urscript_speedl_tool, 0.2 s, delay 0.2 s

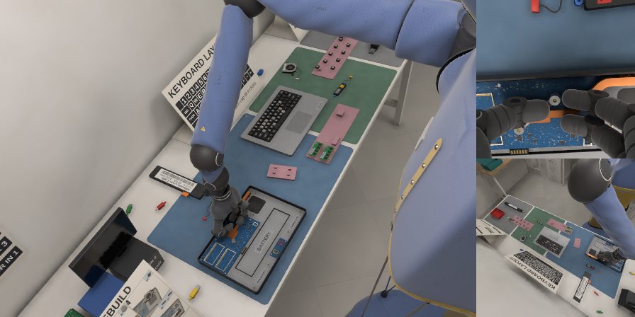R -193 1215 725, 4 100 -2, 63 -1 78, 12, tips 0 -18 159, 15 16 160, -15 17 160. Base. Camera 1239, -11 77 63, 99 14 0

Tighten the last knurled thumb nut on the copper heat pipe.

speedl(in_tool([0.005, 0.014, -0.001, -0.17, 0.07, -2.05]), a=5)
rq_move(235)
set_thumb([0.000, 0.000, 0.000])
set_index([0.000, 0.000, 0.000])
set_middle([0.000, 0.000, 0.000])
set_base([0.000, 0.000, 0.00])
